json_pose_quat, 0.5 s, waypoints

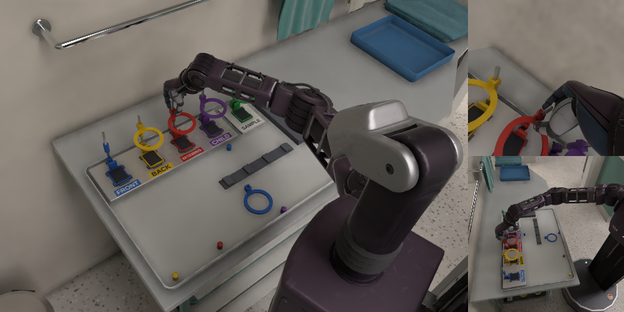R 652 -313 879, 1 12 -99, 97 -26 -2, 14, tips 13 20 104, 13 57 105, 5 37 58, -8 34 52, -18 34 47. Base. Camera 49 306 1684, 35 -55 -76, -80 -60 7
{"arm": {"position": [0.652, -0.313, 0.879], "rotation": [0.043, -0.792, -0.608, -0.039], "gripper": 0.014, "thumb": [0.013, 0.020, 0.104], "index": [0.013, 0.057, 0.105], "middle": [0.005, 0.037, 0.058], "ring": [-0.008, 0.034, 0.052], "little": [-0.018, 0.034, 0.047]}, "base": [0.000, 0.000, 0.000]}

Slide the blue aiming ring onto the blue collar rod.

{"arm": {"position": [0.652, -0.313, 0.883], "gripper": 0.015, "index": [0.012, 0.059, 0.105], "middle": [0.005, 0.037, 0.062], "ring": [-0.008, 0.034, 0.055], "little": [-0.018, 0.033, 0.050]}}
